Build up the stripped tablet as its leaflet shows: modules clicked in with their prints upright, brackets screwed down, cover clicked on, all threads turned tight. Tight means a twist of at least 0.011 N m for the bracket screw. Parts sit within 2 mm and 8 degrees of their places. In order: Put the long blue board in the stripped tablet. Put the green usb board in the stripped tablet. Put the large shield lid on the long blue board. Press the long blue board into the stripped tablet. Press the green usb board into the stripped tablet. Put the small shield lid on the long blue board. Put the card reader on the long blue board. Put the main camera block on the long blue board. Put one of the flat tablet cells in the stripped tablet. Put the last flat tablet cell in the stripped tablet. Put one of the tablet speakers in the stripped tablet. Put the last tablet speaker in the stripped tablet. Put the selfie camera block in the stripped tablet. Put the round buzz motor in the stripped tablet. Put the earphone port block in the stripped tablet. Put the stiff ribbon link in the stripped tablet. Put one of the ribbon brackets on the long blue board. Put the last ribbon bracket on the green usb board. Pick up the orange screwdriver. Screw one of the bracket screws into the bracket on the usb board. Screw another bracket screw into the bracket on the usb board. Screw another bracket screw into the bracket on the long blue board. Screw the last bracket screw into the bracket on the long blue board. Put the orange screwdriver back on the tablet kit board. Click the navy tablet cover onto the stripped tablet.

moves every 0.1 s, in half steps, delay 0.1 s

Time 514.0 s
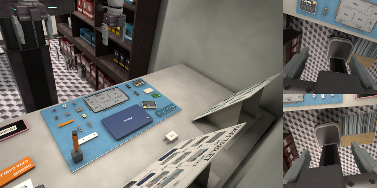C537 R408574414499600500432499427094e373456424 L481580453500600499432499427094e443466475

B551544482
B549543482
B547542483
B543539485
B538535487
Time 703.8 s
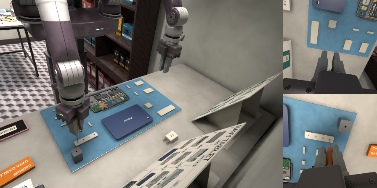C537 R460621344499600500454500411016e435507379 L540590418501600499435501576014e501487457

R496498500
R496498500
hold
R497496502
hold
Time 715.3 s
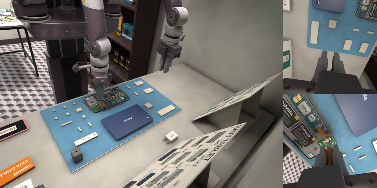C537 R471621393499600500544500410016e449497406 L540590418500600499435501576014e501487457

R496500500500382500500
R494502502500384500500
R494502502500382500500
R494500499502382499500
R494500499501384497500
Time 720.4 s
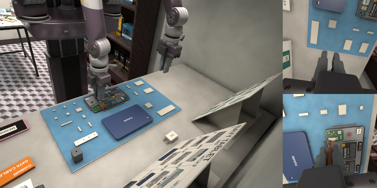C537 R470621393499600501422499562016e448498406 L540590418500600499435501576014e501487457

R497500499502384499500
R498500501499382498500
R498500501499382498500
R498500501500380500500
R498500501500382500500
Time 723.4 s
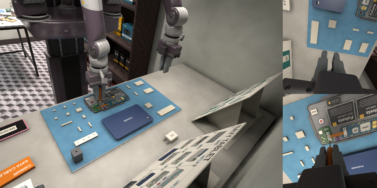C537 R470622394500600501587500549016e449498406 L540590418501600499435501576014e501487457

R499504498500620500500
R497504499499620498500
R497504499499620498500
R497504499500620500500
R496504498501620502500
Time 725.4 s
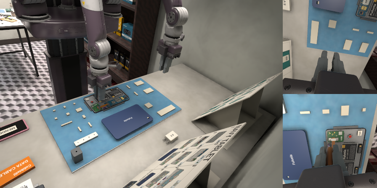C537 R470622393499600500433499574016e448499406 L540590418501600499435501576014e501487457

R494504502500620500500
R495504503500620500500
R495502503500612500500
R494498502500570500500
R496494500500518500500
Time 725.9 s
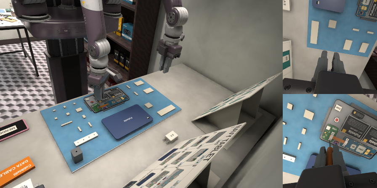C537 R470622393499600501531500595016e448499406 L540590418500600499435501576014e501487457

R497494499500454500500
R496496500500406500500
R497498499502386499500
R497500499502382499500
R497500499500384500500
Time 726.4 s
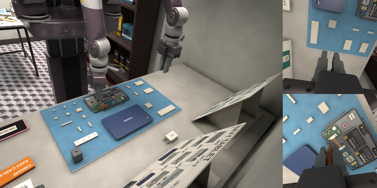C537 R470621393499600501466499594016e448498406 L540590418501600499435501576014e501487457

R497500499499384498500
R497500499500382500500
R497500499500382500500
R497502499500382500500
R498502501500382500500
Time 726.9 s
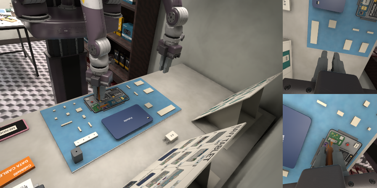C537 R470621393499600500401499511016e448498406 L540590418500600499435501576014e501487457

R498500501500382500500
R498500501500382500500
R497500502500382500500
R497500502500382500500
R497500502500382500500
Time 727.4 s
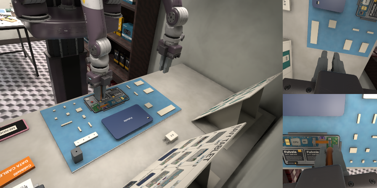C537 R471621393499600500447500415016e448498406 L540590418500600499435501576014e501487457

R497500502500382500500
R497500502500382500500
R497500502500382500500
R494500502500382500500
R494500502500382500500
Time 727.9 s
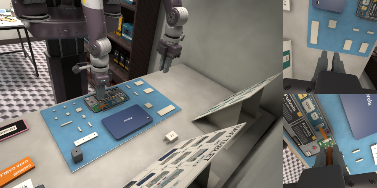C537 R471621394499600500553501415016e448498407 L540590418500600499435501576014e501487457

R496500500499384498500
R496500500499382498500
R494500502500382500500
R496500500500382500500
R496500500500382500500
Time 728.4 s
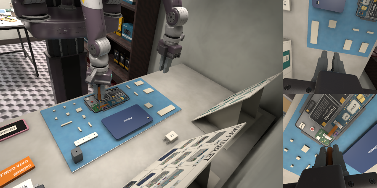C537 R470621394499600500599501512016e448498407 L540590418500600499435501576014e501487457

R494500499500390500500
R494500499500432500500
R496500500502476499500
hold
hold
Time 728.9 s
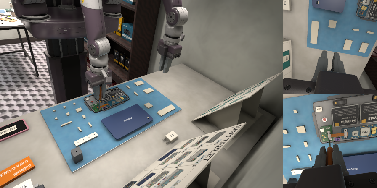C537 R470621394499600501573500569016e448498406 L540590418500600499435501576014e501487457

hold
R496506500
R496512500500498500500
hold
R497504499499508498500
R498504501499550498500
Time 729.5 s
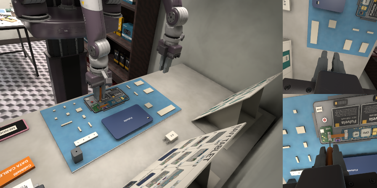C537 R470622394499600501572500569016e448499406 L540590418501600499435501576014e501487457

R498504501500594500500
R498504501500614500500
R497504499499618498500
R497504499499620498500
R499504498500620500500
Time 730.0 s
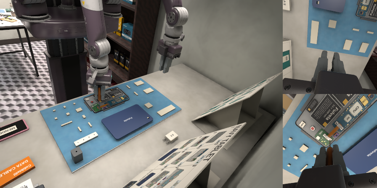C537 R470622394500600500600500495016e448499406 L540590418500600499435501576014e501487457

R499504498500620500500
R497504499500620500500
R496504498500618500500
R496504498500620500500
R496504498500620500500
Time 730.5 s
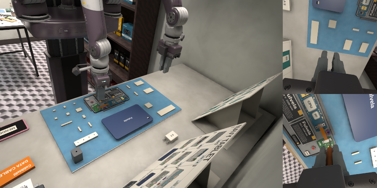C537 R471622394500600500539500408016e448499406 L540590418500600499435501576014e501487457

R494504499500618500500
R494504499500618500500
R494504499500620500500
R494504499500620500500
R494504499500620500500
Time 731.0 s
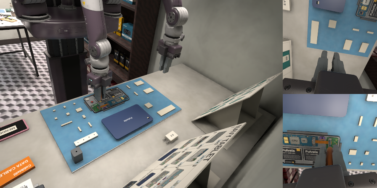C537 R471622393499600500434500425016e448499406 L540590418501600499435501576014e501487457

R493504500500620500500
R493504500500620500500
R493504500500618500500
R493504500500618500500
R494504502500620500500
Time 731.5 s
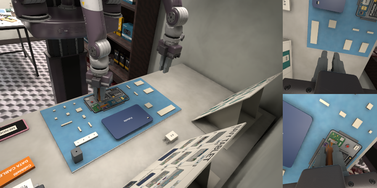C537 R471622393499600501404499527016e448499406 L540590418500600499435501576014e501487457

R494504502500622500500
R494504502500620500500
R494504502500620500500
R495504503500620500500
R495502503500610500500
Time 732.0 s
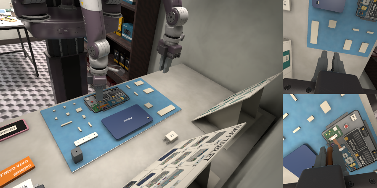C537 R470622393500600501483499599016e448499406 L540590418501600499435501576014e501487457

R495498503500570500500
R496494500500518500500
R497492499500454500500
R496496500500406500500
R496500500500386500500
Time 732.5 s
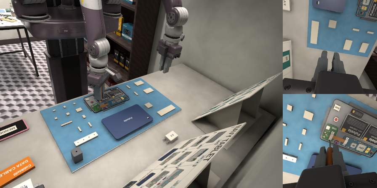C537 R470621393500600501520500598016e447498406 L540590418500600499435501576014e501487457

R497500499500382500500
R499500498500382500500
R499500498500384500500
R497500499500384500500
R497500499500382500500
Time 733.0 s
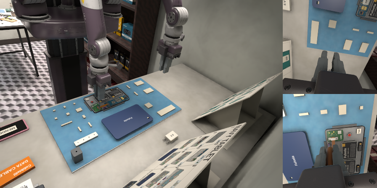C537 R470621393499600500422499562016e447498407 L540590418500600499435501576014e501487457

R497500499500382500500
R498500501500382500500
R498500501500382500500
R498500501500384500500
R498502501500382500500
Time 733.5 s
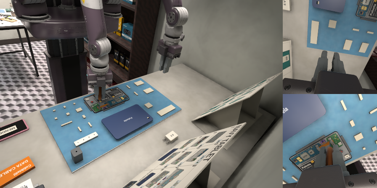C537 R471621393499600500410499457016e448498407 L540590418500600499435501576014e501487457

R497502502500382500500
R497500502500382500500
R497500502500382500500
R497500502500382500500
R495500503500384500500
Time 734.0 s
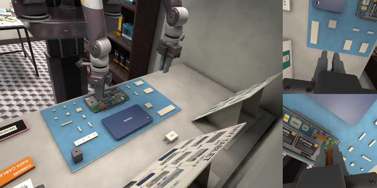C537 R471621393499600500501500400016e448498407 L540590418500600499435501576014e501487457

R494500502500382500500
R494500502500380500500
R496500500500382500500
R496500500500382500500
R496500500499382498500
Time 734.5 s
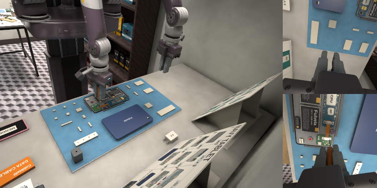C537 R471621394499600500590501457016e448498407 L540590418500600499435501576014e501487457

R496500500499382498500
R493500500500382500500
R494500499500390500500
R496500500500432500500
hold
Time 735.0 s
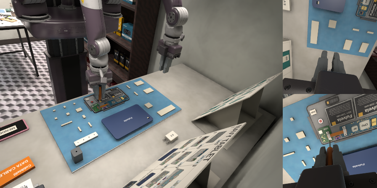C537 R470621394499600500579500561016e447498407 L540590418500600499435501576014e501487457

R497500499500496500500
R497500499
hold
hold
R496506500
R496510500
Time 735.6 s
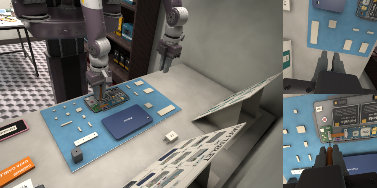C537 R470621394499600500572500569016e447498407 L540590418500600499435501576014e501487457

R496508500
R497504502501508497500
R497504502501548497500
R497504502502594499500
R498504501503614501500
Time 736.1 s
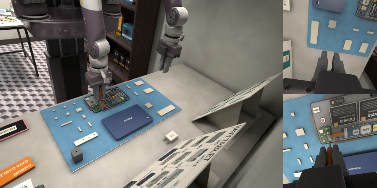C537 R470622394500600500582500557016e448499407 L539590418501600499435501576014e501487457

R498504501500620500500
R498504501500620500500
R497504499502620499500
R497504499502620499500
R497504499500618500500
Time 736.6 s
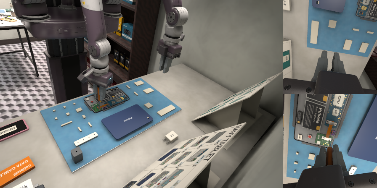C537 R471622394500600500588500452016e448499406 L540590418500600499435501576014e501487457

R497504499500618500500
R497504499500620500500
R494504499500620500500
R494504499500620500500
R494504499502620499500
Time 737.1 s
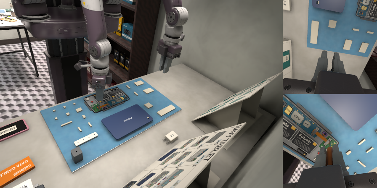C537 R471622393499600500495500400016e448499407 L540590418500600499435501576014e501487457

R494504499502620499500
R493506500500618500500
R494506502500620500500
R494506502500620500500
R493506500500620500500
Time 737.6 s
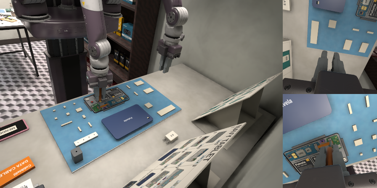C537 R471622393499600500408499461016e448499406 L540590418501600499435501576014e501487457

R493506500500620500500
R492506503502620499500
R492506503502620499500
R492506503500620500500
R494506502500620500500
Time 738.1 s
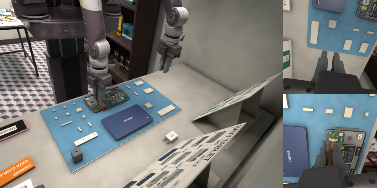C537 R470622393500600501425499566016e447499406 L540590418501600499435501576014e501487457

R495506503500620500500
R495506503500620500500
R495506503500612500500
R494504502502570499500
R496504500502528499500
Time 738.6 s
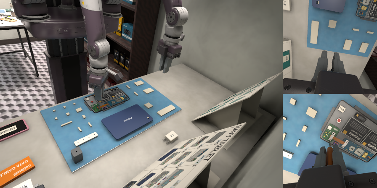C537 R470622393500600500524500597016e448499406 L540590418501600499435501576014e501487457

hold
hold
R496484500
R495466496500494500500
R494468483500466500500
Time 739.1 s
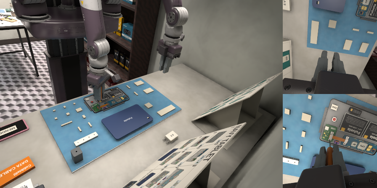C537 R470621393500600501536499593016e447498406 L540591418500600499435501576014e501487457

R491482468498434501500
R491494456498414501500
R491500449500404500500
R490500447500402500500
R491500449497400499500
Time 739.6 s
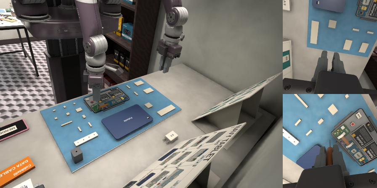C537 R469616384500600501475499597016e443495402 L540590418500600499435501576014e501487457

R491500449497400499500
R489500450498398501500
R489500450500398500500
R490500447500398500500
R490502447498400501500
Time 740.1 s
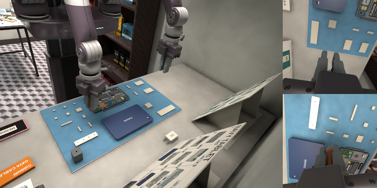C537 R467616370500600500406500535016e440498394 L540590418501600499435501576014e501487457

R491500449498400501500
R489500450500400500500
R489500450500400500500
R491502453499402498500
R492502458497408499500
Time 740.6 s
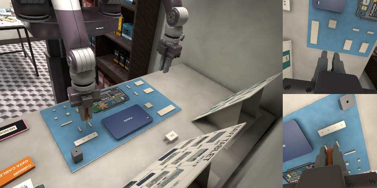C537 R465616355500600501417500444016e437502387 L540590418501600499435501576014e501487458

R492508469498436501500
R494510483498468501500
R496508493500488500500
hold
hold
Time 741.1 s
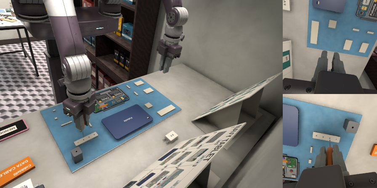C537 R465618348499600501455500411016e436506383 L540590418501600499435501576014e501487458

hold
R496500500
hold
R496506500
R497512502
R497512502
R496510500
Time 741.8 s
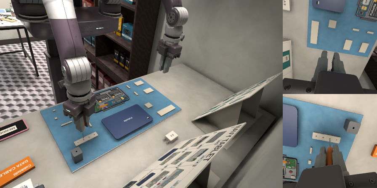C537 R465620348499600501454500411016e436507383 L540590418500600499435501576014e501487458

R496508500
R497506502
R497504502
hold
R496500500
R496498500
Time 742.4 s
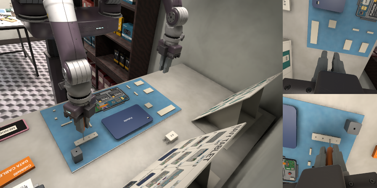C537 R465621348499600501454500411016e436509382 L540590418501600499435501576014e501487458

hold
hold
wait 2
R497498502
hold
R496498500
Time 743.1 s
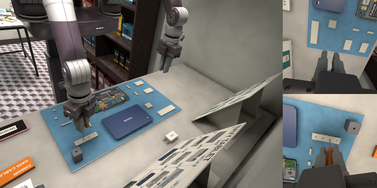C537 R465621348499600501454500411016e436508383 L540590418501600499435501576014e501487458

R496498500
hold
R497498502
R497496502
hold
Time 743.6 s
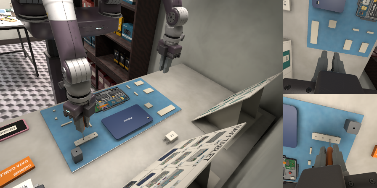C537 R464620348499600501454500411016e436508383 L540590418500600499435501576014e501487458

R496496500
R496494500
R496490500
R498488501
R498492501
